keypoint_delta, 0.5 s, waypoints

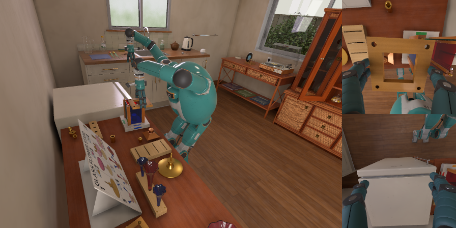R -310 408 1495, 0 100 0, 51 0 -86, 126, tips 0 -75 146, 12 74 147, -12 74 147. L -159 506 990, 0 100 0, -42 1 91, 121, tips 0 70 146, 12 -68 147, -12 -68 147. Base. Camera 737, 4 51 86, 100 -8 0

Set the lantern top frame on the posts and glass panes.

R501500500500500501500500501i500500500m500500500 L445512588503499486493501514t500484504i500513503m500512503 B500500500
